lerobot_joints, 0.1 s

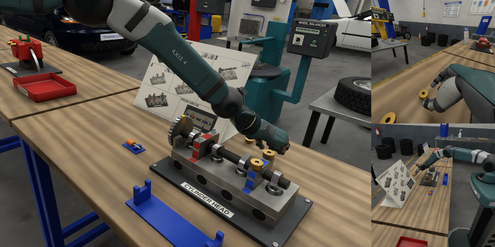R joints 45 84 47 -1 50, 654 -539 887, 57 8 -81, 13 -99 0, 21, tips 15 21 124, 15 72 125, 6 43 74. Torso joints 776. Base. Camera -38 -678 1279, 76 48 -45, 56 -82 7
{"j1.pos": 44.8, "j2.pos": 84.2, "j3.pos": 47.5, "j4.pos": -1.0, "j5.pos": 50.0, "grip.pos": 22, "thumb_x.pos": 14.7, "thumb_y.pos": 21.5, "thumb_z.pos": 124.1, "index_x.pos": 15.2, "index_y.pos": 72.2, "index_z.pos": 125.0, "middle_x.pos": 5.9, "middle_y.pos": 43.1, "middle_z.pos": 74.3, "t1.pos": 776.4, "forward.pos": 0.0, "left.pos": 0.0, "turn_left.pos": 0.0}

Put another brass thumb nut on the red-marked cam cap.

{"j1.pos": 44.2, "j2.pos": 88.4, "j3.pos": 41.1, "j4.pos": 0.8, "j5.pos": 50.0, "grip.pos": 22, "thumb_x.pos": 14.8, "thumb_y.pos": 21.2, "thumb_z.pos": 124.1, "index_x.pos": 14.6, "index_y.pos": 71.9, "index_z.pos": 124.7, "middle_x.pos": 5.8, "middle_y.pos": 43.2, "middle_z.pos": 73.7, "t1.pos": 776.4, "forward.pos": 0.0, "left.pos": 0.0, "turn_left.pos": 0.0}
